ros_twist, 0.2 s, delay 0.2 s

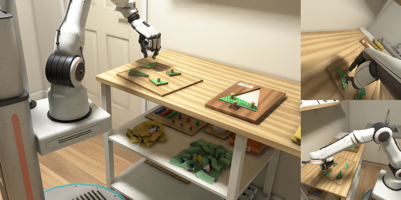R 632 231 80, 0 0 -100, 52 -86 0, 10, tips 22 44 177, 22 89 178, 9 62 105, -14 57 93, -30 56 85. Camera -398 -1090 639, 55 71 -44, 79 -61 1

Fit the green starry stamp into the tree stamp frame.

twist: {linear: {x: -0.006, y: -0.007, z: -0.069}, angular: {x: 0.00, y: 0.00, z: 0.00}}
gripper: {position: 0.010}
thumb: {thumb_x: 0.000, thumb_y: 0.000, thumb_z: 0.000}
index: {index_x: 0.000, index_y: 0.000, index_z: 0.000}
middle: {middle_x: 0.000, middle_y: 0.000, middle_z: 0.000}
ring: {ring_x: 0.000, ring_y: 0.000, ring_z: 0.000}
little: {little_x: 0.000, little_y: 0.000, little_z: 0.000}
